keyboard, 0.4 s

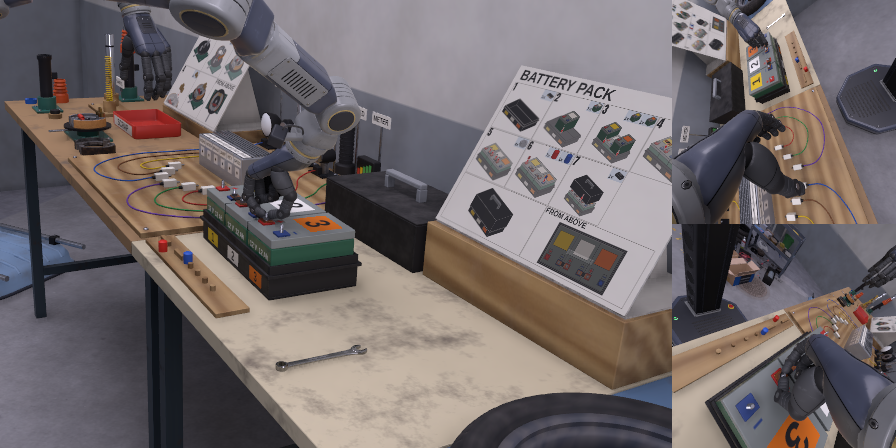R -91 430 1256, 0 100 -1, -81 0 58, 0, tips 17 35 106, 19 56 108, 7 43 64, -10 41 57, -21 41 52. L -394 283 1646, -19 97 18, -69 -26 67, 85, tips 15 3 124, 21 -97 125, 4 -97 125, -12 -98 122, -27 -94 107. Base. Camera 534, 2 32 95, 100 -6 0

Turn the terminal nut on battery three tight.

R> d2 s1 e41 middle 0 2 -1 ring 0 2 -1
